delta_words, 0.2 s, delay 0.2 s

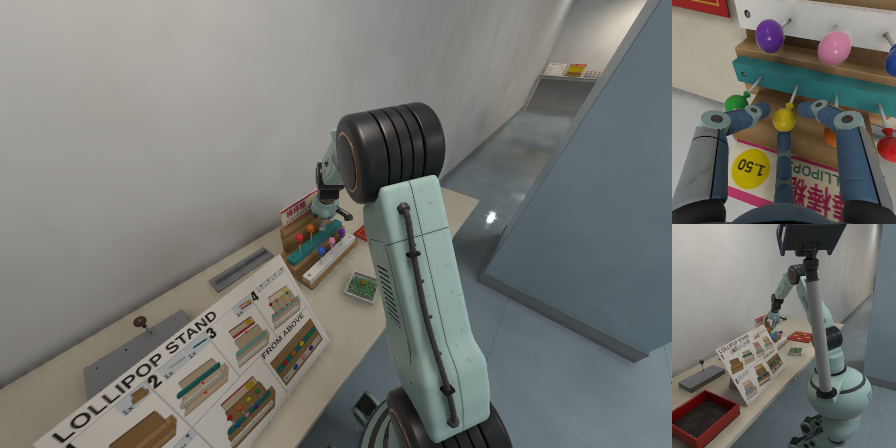R -50 512 653, -14 90 40, -88 7 -47, 37, tips 0 -26 146, 23 13 147, -23 13 146. Base. Camera 670, 0 63 77, 100 0 0

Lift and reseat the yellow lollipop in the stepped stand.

R right 0 tipaway 0 close 6t500504500i495498500m504498500
